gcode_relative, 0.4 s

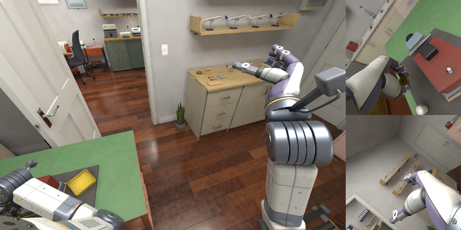R 540 -68 665, 73 66 17, 63 -75 20, 96, tips 15 -12 123, 21 106 124, 4 106 125, -13 107 122, -28 104 102. L 126 656 140, -11 -3 -99, 45 -89 -2, 19, tips 15 -28 124, 24 -59 125, 6 -66 126, -10 -43 56, -22 -42 51. Base. Camera 132 25 779, 74 23 -63, 30 -96 0

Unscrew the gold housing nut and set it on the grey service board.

T2 G91 G1 X-16.2 Y-1.3 Z-34.0 A-1.0 B0.6 C-8.2 S4.6
T2 M100 (thumb) 0.3 4.8 1.2
T2 M100 (index) 0.1 -3.3 1.1
T2 M100 (middle) 0.4 -2.5 0.1
